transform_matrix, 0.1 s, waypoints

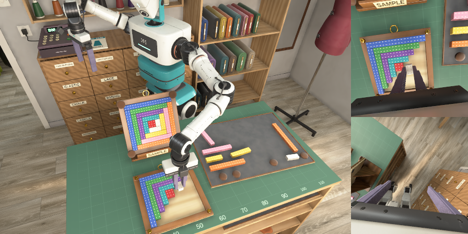R 425 -117 343, 0 0 -100, 0 -100 0, 128. L 455 576 72, 0 0 -100, -91 41 0, 23. Base. Camera 834 945 939, -51 -53 -68, -72 70 0
right matrix: 1.000 -0.002 0.002 0.425 -0.002 -1.000 0.002 -0.117 0.002 -0.002 -1.000 0.343; gripper: 0.128
left matrix: -0.414 -0.910 -0.004 0.455 -0.910 0.414 -0.002 0.576 0.004 0.003 -1.000 0.072; gripper: 0.023
base: 0.000 0.000 0.000

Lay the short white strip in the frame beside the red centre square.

right matrix: 1.000 -0.002 0.001 0.424 -0.002 -1.000 0.002 -0.117 0.001 -0.002 -1.000 0.343
left matrix: -0.402 -0.915 0.002 0.461 -0.915 0.402 0.002 0.574 -0.002 -0.001 -1.000 0.066; gripper: 0.000
base: 0.000 0.000 0.001
